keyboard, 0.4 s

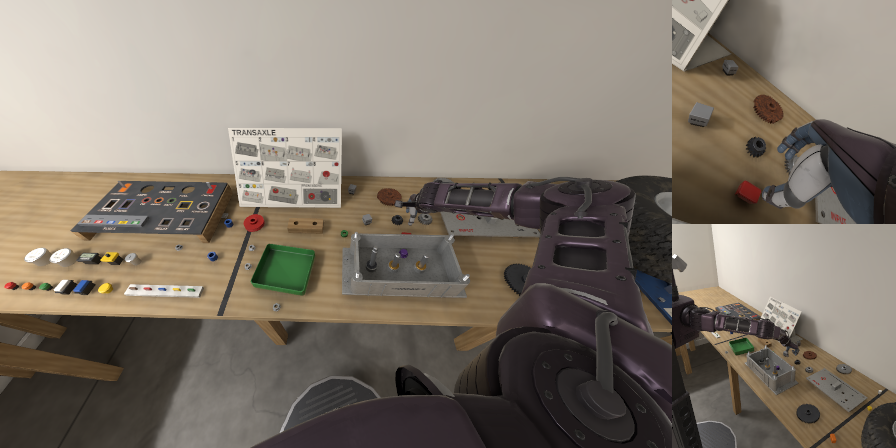R 249 562 504, 0 100 -1, 20 1 98, 43, tips 12 12 105, 20 67 105, 5 67 106, -9 34 55, -18 33 50. Base. Head -20 50. Camera 671, 0 77 64, 100 0 0

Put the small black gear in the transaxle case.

> a8 f26 w59 e4 x1
